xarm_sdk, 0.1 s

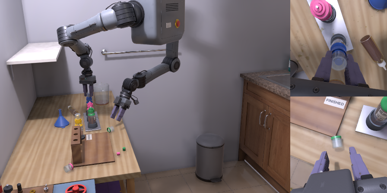R 182 182 74, 15 54 -83, 96 -27 0, 46. L 467 96 148, -1 4 -100, 96 26 0, 29. Base. Camera -843 1400 717, 53 -79 -31, -84 -55 -3
right.set_servo_cartesian([182.3, 182.4, 74.3, -180.0, -34.2, 74.5])
right.set_gripper_position(417)
left.set_servo_cartesian([467.1, 95.6, 147.8, 179.9, -2.2, 105.3])
left.set_gripper_position(264)
base.move(0.0, 0.0, 0.0)

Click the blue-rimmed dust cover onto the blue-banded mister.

right.set_servo_cartesian([182.0, 182.4, 74.1, -180.0, -34.2, 74.5])
left.set_servo_cartesian([466.1, 96.4, 140.1, 180.3, -2.8, 105.2])
left.set_gripper_position(399)
